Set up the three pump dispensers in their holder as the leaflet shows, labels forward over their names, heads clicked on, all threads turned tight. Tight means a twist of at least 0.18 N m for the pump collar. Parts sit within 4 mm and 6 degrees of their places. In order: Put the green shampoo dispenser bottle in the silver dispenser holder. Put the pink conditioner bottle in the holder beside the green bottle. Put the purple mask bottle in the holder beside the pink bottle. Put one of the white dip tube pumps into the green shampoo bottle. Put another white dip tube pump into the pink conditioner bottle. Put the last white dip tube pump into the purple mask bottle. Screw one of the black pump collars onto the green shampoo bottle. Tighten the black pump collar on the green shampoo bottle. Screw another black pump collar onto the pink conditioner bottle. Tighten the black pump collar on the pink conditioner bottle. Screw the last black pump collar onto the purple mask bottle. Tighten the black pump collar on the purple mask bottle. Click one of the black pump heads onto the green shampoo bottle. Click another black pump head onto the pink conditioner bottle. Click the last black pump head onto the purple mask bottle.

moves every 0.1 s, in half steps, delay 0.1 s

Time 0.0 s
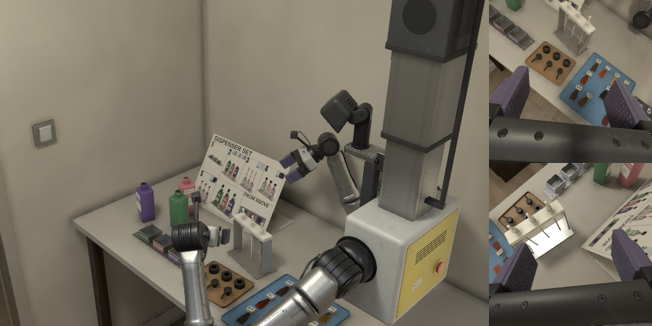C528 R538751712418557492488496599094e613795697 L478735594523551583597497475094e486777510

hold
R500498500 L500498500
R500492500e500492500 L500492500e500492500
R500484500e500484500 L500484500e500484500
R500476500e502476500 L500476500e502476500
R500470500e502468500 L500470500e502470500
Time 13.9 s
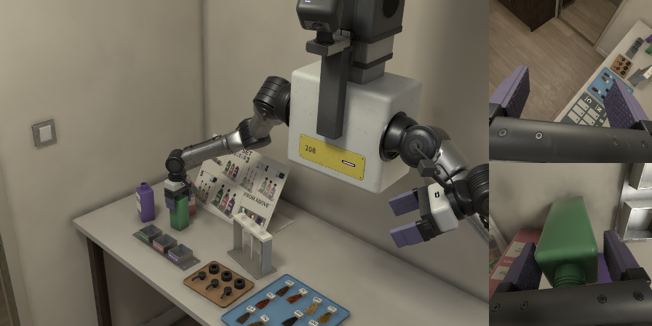C528 R440800738500600500437500422076e512717721 L572656488416551518519497598094e655698501

hold
hold
R500500500500500500476
hold
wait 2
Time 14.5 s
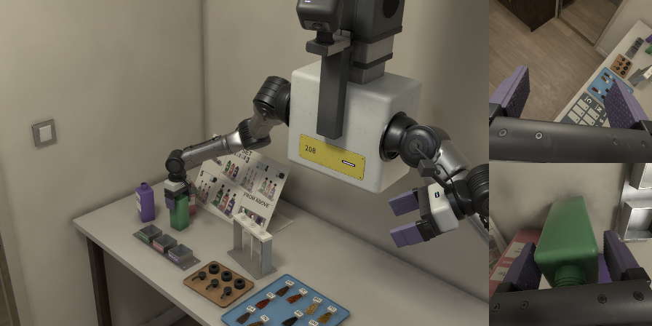C528 R440800738500600500437500422069e511717721 L572656488416551518519497598094e655698501

hold
hold
hold
hold
R500492500
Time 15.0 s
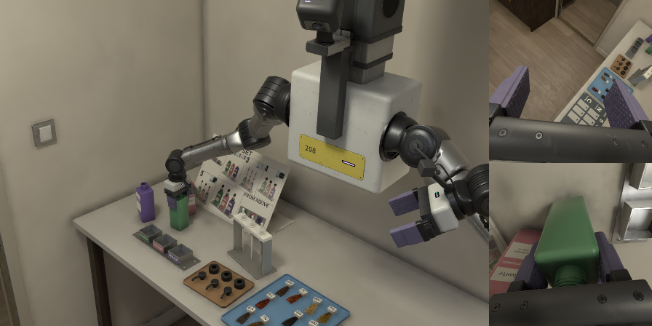C528 R440800738500600500437500422056e511717721 L572656488416551518519497598094e655698501

R500480500
R498474500500494500500
R498476500500484500500
R496480496500470500500
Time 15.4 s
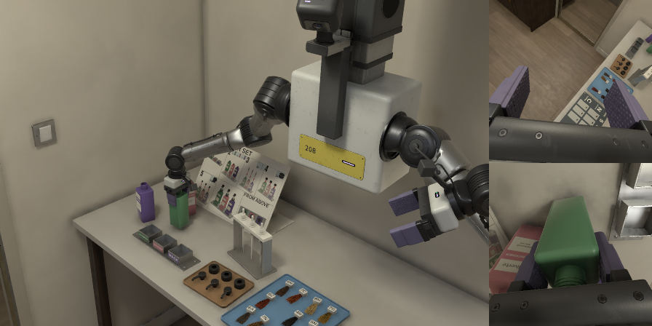C528 R440796738500600500440500420056e513716723 L572656488416551518519497598094e655698501

R490486493500454500500
R485490489500442500500
R483490487500438498500
R481490487500438498500
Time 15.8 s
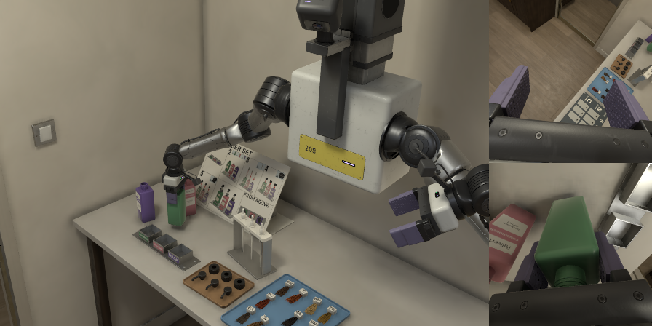C528 R437793735500600500479500402056e510711726 L572656488416551518519497598094e655698501

R479490485498440500500
R479492485498440500500
R481492485500438500500
R479492485500438500500
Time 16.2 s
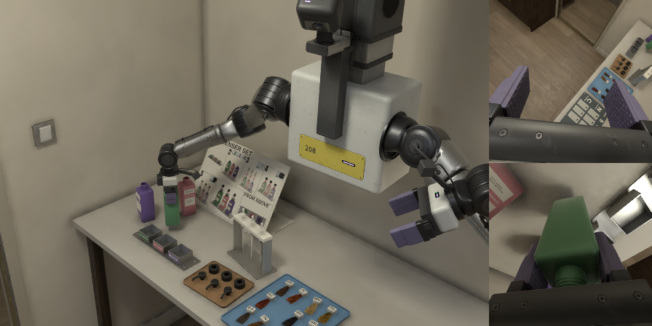C528 R433791732500600500526500403056e505707728 L572656488416551518519497598094e655698501

R479492483500440500500
R477492483500440502500
R479492483500438500500
R479494485500438500500
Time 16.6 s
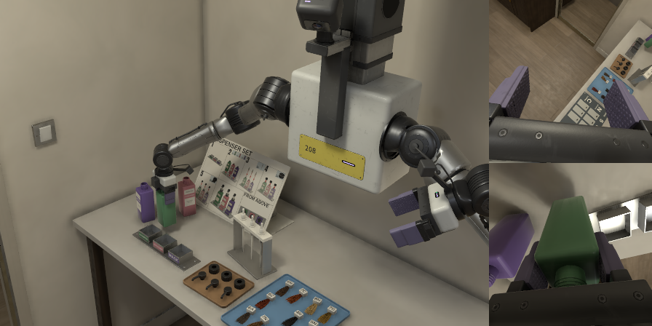C528 R428790728500600500567500426056e500704728 L572656488416551518519497598094e655698501

R477494485500440500500
R479494483500440500500
R479494483500438500500
R479494483500438500500
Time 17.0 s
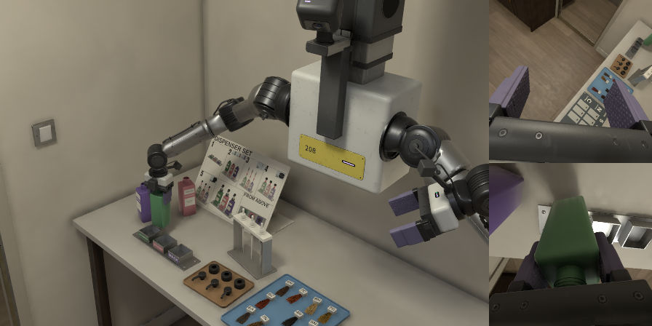C528 R424789725500600500593500464056e494701728 L572656488416551518519497598094e655698501

R477494485500438500500
R479496485500438500500
R479496483500440500500
R481498485500440500500
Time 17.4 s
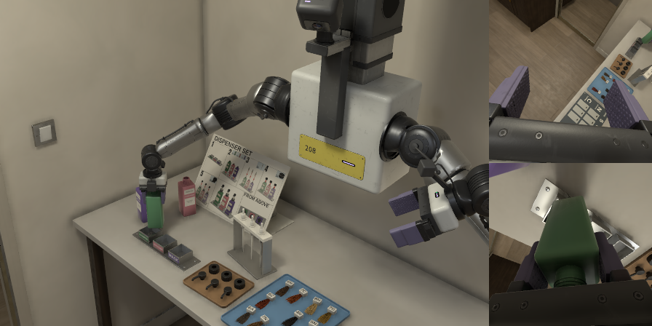C528 R419788722500600500600500505056e490700727 L572656488416551518519497598094e655698501

R481498487500438500500
R483500487500438500500
R483502487500440500500
R487502491500448500500
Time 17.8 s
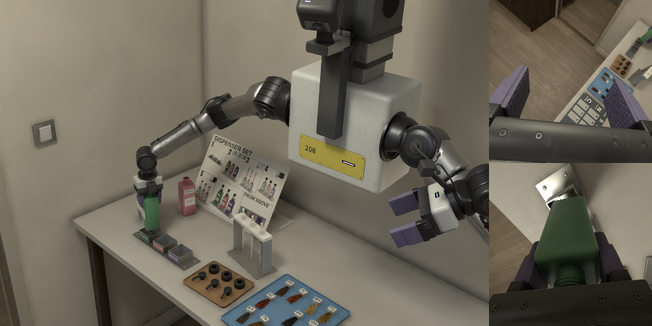C528 R415788718500600500584500555056e484698725 L572656488416551518519497598094e655698501

R494504496500462500500
R498504498500478500500
R500502500500492500500
hold
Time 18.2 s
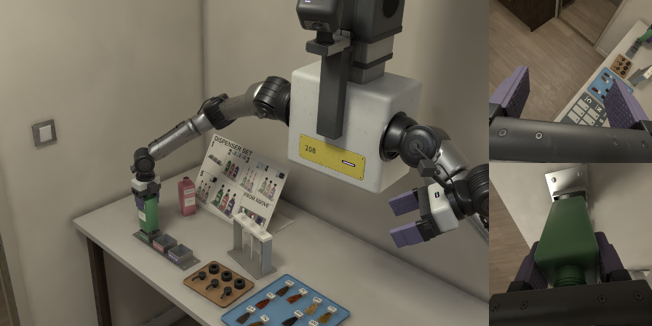C528 R414789717500600500572500570056e482698724 L572656488416551518519497598094e655698501

hold
R500506502
R500514502
R500522502
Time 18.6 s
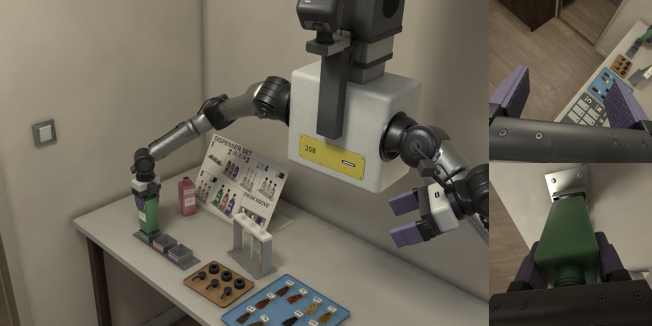C528 R414790718500600500572500570056e482699723 L572656488416551518519497598094e655698501

R500528502500500502500
R500532500
R500532498
R502536498
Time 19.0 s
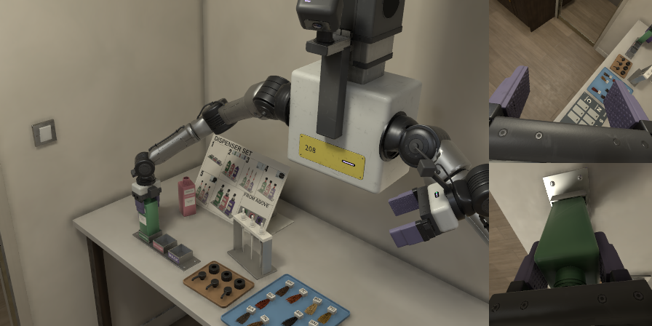C528 R414796718500600500571500570056e481704720 L572656488416551518519497598094e655698501

R500518498
R498506500
hold
hold
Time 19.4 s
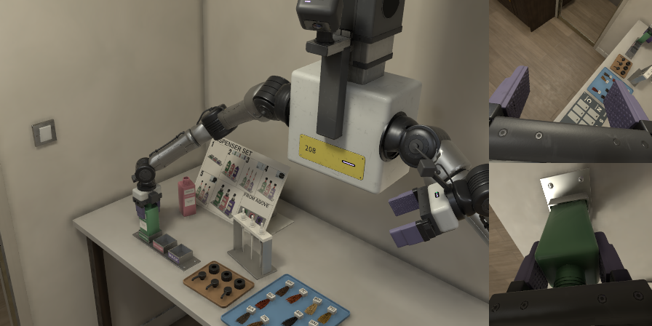C528 R414799718500600500571500570056e481705719 L572656488416551518519497598094e655698501

R500500500498500500520
hold
hold
hold
hold
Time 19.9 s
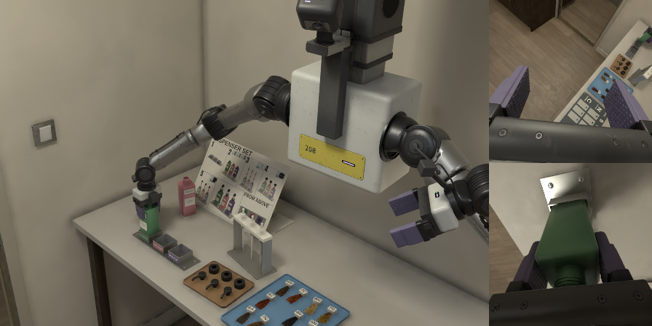C528 R414799718500600500571501570067e481706719 L572656488416551518519497598094e655698501

hold
hold
hold
R500492500
R500478500
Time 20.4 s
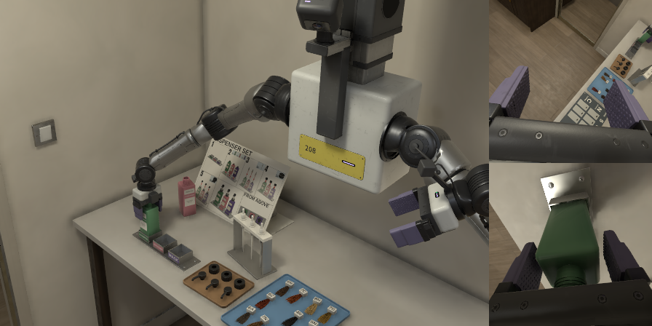C528 R414798718500600499571501570076e481705719 L572656488416551518519497598094e655698501

R498454500
R498426500
R504414508502498502500
R511420521506496506500
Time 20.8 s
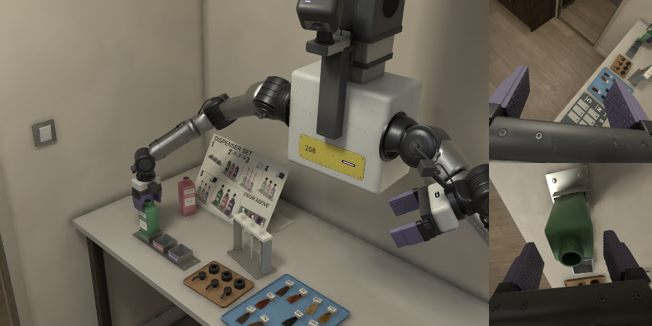C528 R414786718499600500571501570076e483698724 L572656488416551518519497598094e655698501

R526436543513492511500e560474541
R544454570517490517500e606516534
R559472591519488521500e631546521
R562488601519488523500e634564500
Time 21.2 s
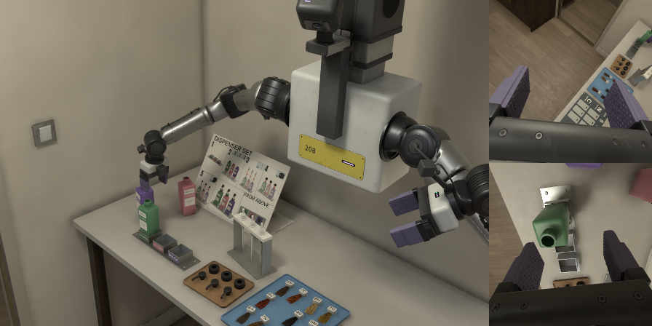C528 R421773730489599510567500575076e496692733 L572656488416551518519497598094e655698501

R562500603519488523500e627574481
R566512602519488523500e611566472
R564520597517488523500e591536479
R557524587517490521500e569512488
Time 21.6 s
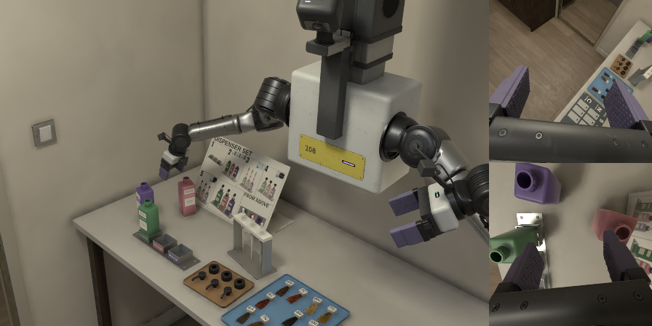C528 R436774754468592522558501581076e528706730 L572656488416551518519497598094e655698501

R542522568515492519500e548508491
R526520541511492513500
R513514519507496510500
R504506508502498504500
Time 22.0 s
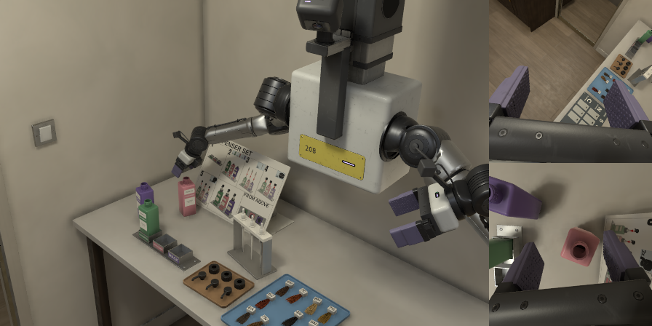C528 R443778764457586528554500584076e535707729 L572656488416551518519497598094e655698501

hold
hold
hold
R500508500500502500474
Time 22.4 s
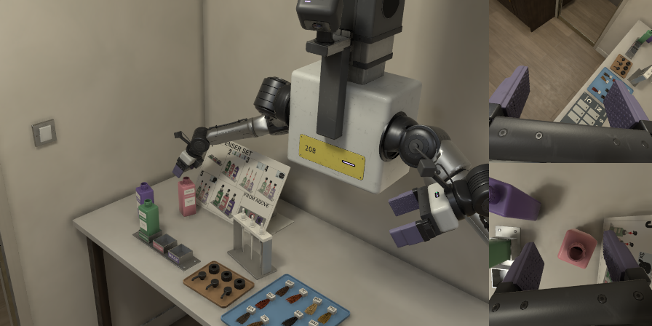C528 R443778765456586527553500585076e535707729 L572656488416551518519497598094e655698501

R502516502
R502524502
R502530504
R500532502
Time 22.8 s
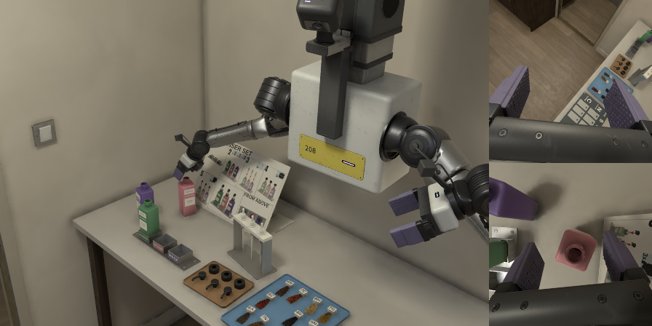C528 R443782765457586528554500584071e534709728 L572656488416551518519497598094e655698501

R500530500
R500522500e493516490
R502516500
R502510500
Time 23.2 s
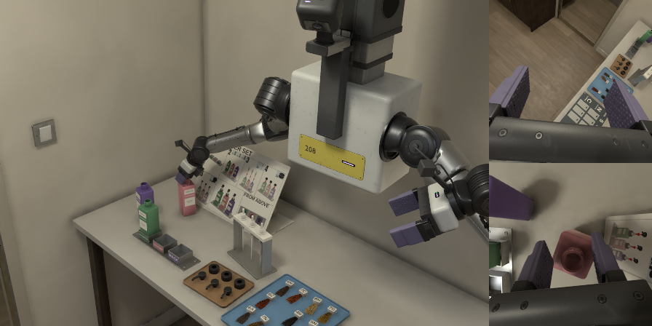C528 R443788765457586528554500584050e532712726 L572656488416551518519497598094e655698501

hold
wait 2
R500500500500500500473
hold
hold
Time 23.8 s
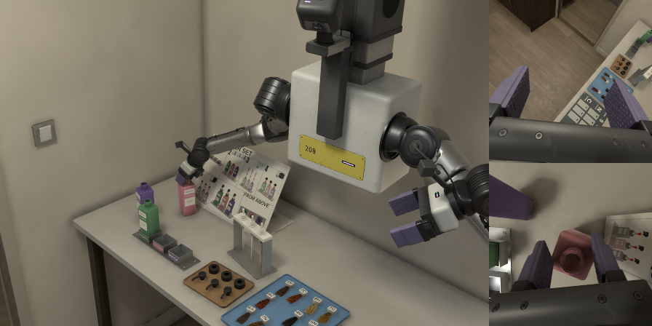C528 R443789765457586528554500584050e531713726 L572656488416551518519497598094e655698501

hold
hold
hold
hold
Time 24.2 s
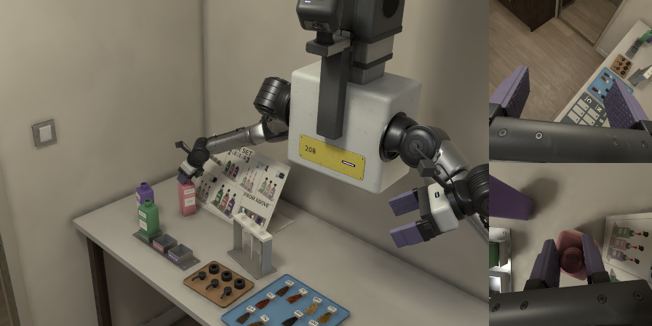C528 R443789765457586528554500584027e531713726 L572656488416551518519497598094e655698501

hold
R500498500
R500486500
R502474500
R506474496500504500500
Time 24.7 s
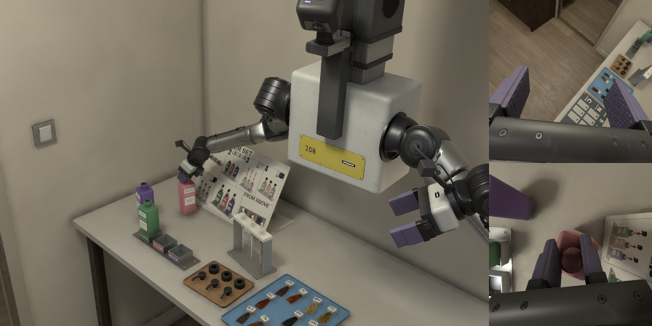C528 R443787765457586528554500584027e532712726 L572656488416551518519497598094e655698501

R513478489500510500500
R520480467500522500500
R523480445500534500500e538542460
R511476419500546500500e527562442
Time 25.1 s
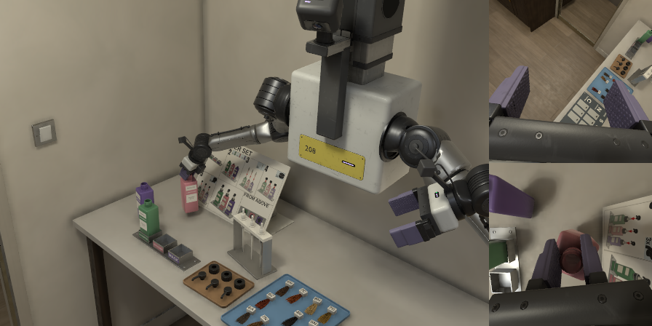C528 R447781758462586534567500575027e540715723 L572656488416551518519497598094e655698501

R500474402500554500500e506570434
R490474396500558500500e482570431
R484476393500558500500e462568430
R478480391500558500500e444564427
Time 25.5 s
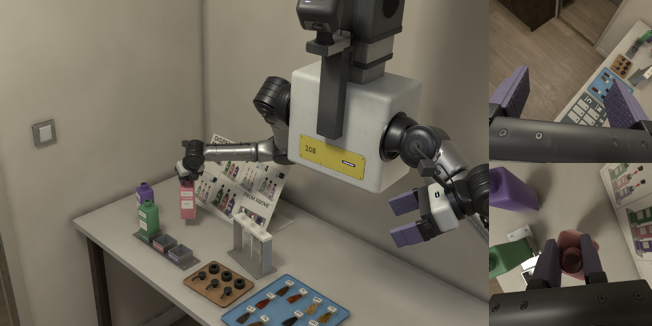C528 R447776739477586546589500545027e539726712 L572656488416551518519497598094e655698501

R472484393500558500500e430560424
R464490396500558500500e415552419
R456496398500556500500e405544417
R451506415500552500500e406530423
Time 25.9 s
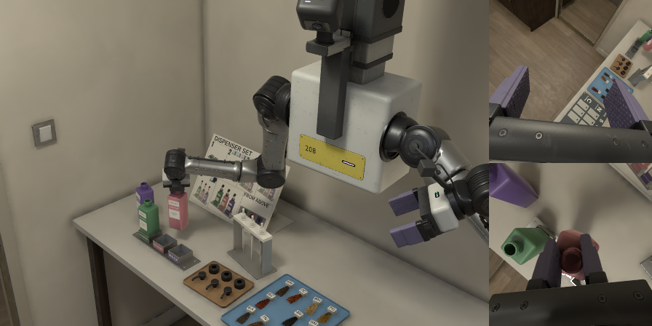C528 R441773716498585552600500503027e525739695 L572656488416551518519497598094e655698501

R452516439500544500500e414518435
R462518468498530500500
R475516489498516500500
R490510499
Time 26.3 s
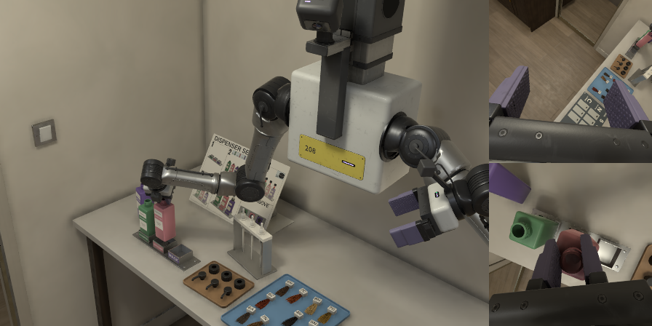C528 R432776705513586550597500474027e508744681 L572656488416551518519497598094e655698501

hold
R498500500500500500500
hold
hold
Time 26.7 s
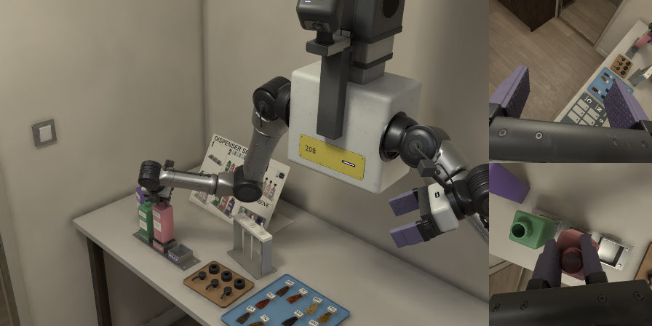C528 R431777705514586550596500473027e506744680 L572656488416551518519497598094e655698501

R502506502
R504514504
R504524504
R502530500
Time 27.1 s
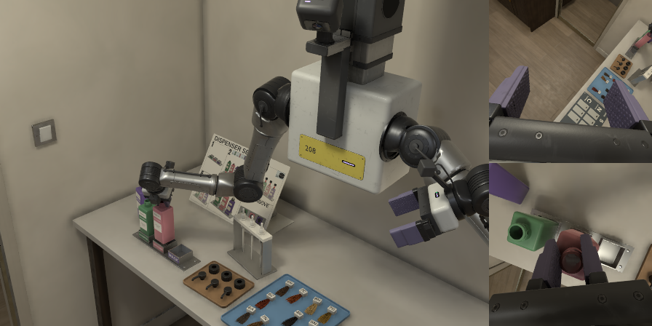C528 R431779705514586550596500473027e506744680 L572656488416551518519497598094e655698501

R500532498
R500530500
R500524500
R500516500
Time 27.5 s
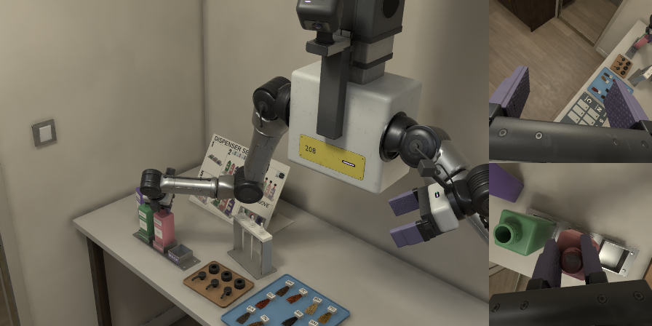C528 R431786705514586550596500473027e506744679 L572656488416551518519497598094e655698501

R500508500
R500502500
hold
hold
R500500500500498500524
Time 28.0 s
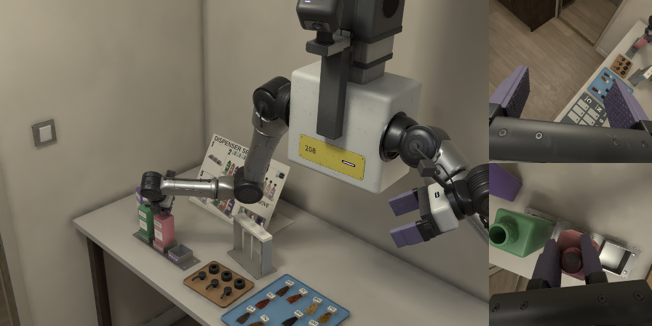C528 R431787705514586550596500473027e506744679 L572656488416551518519497598094e655698501

hold
hold
hold
hold
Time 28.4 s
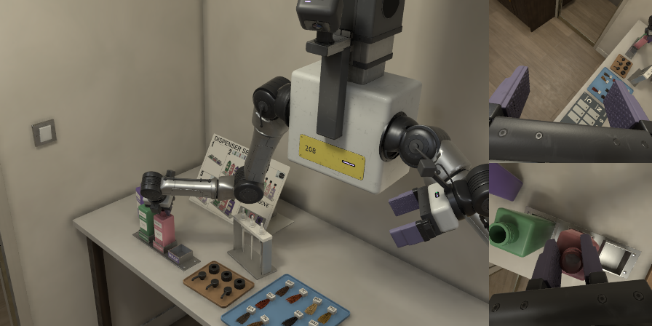C528 R431787705514586550596500474030e507744679 L572656488416551518519497598094e655698501

hold
hold
hold
R500492500
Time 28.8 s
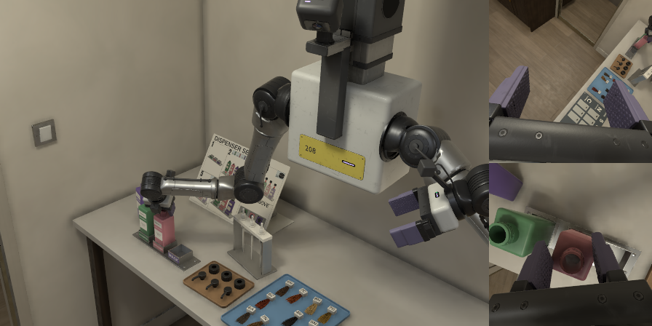C528 R431787706514586550596500474051e507744679 L572656488416551518519497598094e655698501

R500478500
R494468508500494500500
R485462525502480500500
R471462552502464500500
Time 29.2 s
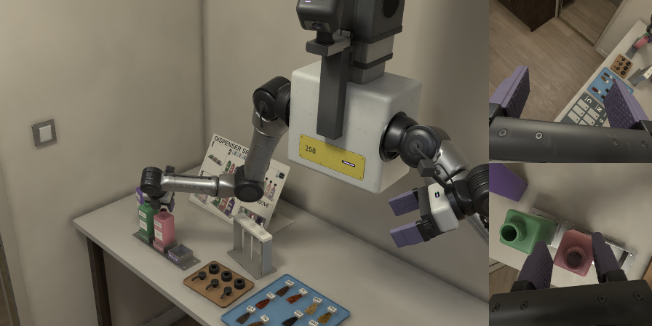C528 R430782707511586550597500478051e507744680 L572656488416551518519497598094e655698501

R456470579500452500500
R445478597500444500500e492462575
R442484603502444500500
R442492603502444500500
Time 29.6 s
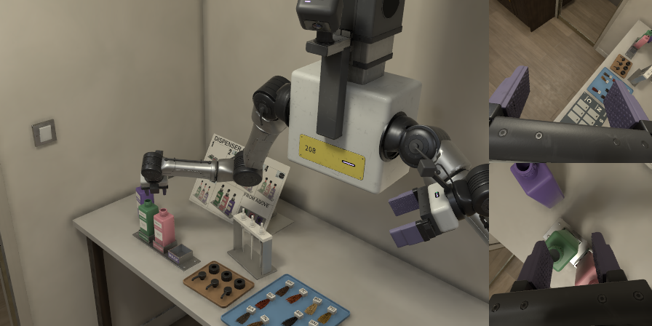C528 R419776727490585552598499520051e505735699 L572656488416551518519497598094e655698501

R440496606500442502500
R443500597500444502500
R451506585500448502500e472454544
R464510564500458502500e477468527
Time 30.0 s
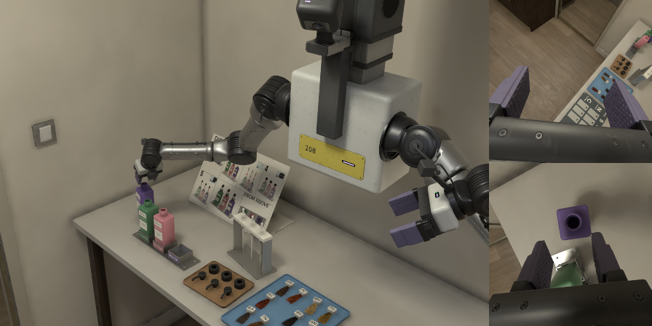C528 R408776746472585545584499554051e501726710 L572656488416551518519497598094e655698501

R480510537500470502500
R491508517500482500500
hold
hold
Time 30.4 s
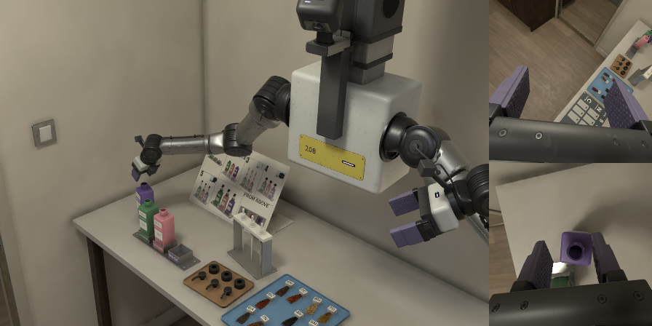C528 R403778754463585538572500570051e497720714 L572656488416551518519497598094e655698501

R502502500
hold
hold
R500512502
R500524504500498500500
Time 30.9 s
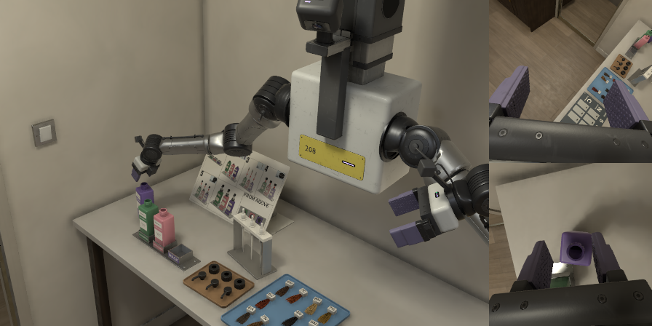C528 R404778754463585538572500570051e497720714 L572656488416551518519497598094e655698501

R500536502
R500544502
R500538500
R500524500
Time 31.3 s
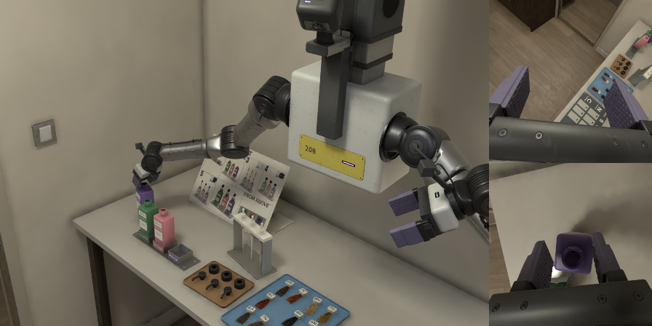C528 R404787754463585538571500570051e494722712 L572656488416551518519497598094e655698501

R500510500
hold
R500500500
hold
R500500500500500500472
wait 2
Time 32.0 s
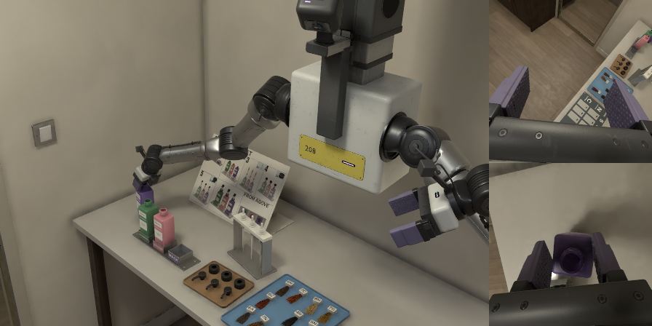C528 R404789754463585538571500570051e493722711 L572656488416551518519497598094e655698501

hold
hold
hold
hold
